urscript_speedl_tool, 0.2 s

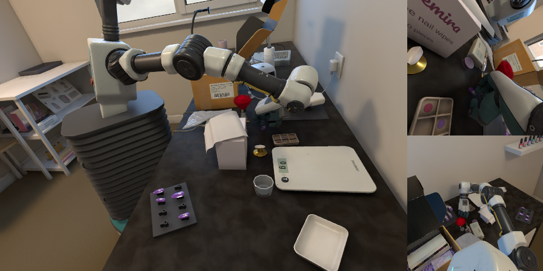R 166 437 671, 13 96 24, -84 -2 53, 6, tips 17 32 106, 18 62 108, 6 43 74, -10 40 66, -21 39 59. Base. Camera 1195, -9 55 83, 99 16 0

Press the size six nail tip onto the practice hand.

speedl(in_tool([0.005, 0.006, 0.003, 0.00, 0.00, 0.00]), a=5)
rq_move(240)
set_thumb([0.000, 0.000, 0.000])
set_index([0.000, 0.000, 0.000])
set_middle([0.000, 0.000, 0.000])
set_ring([0.000, 0.000, 0.000])
set_little([0.000, 0.000, 0.000])
set_base([0.000, 0.000, 0.00])
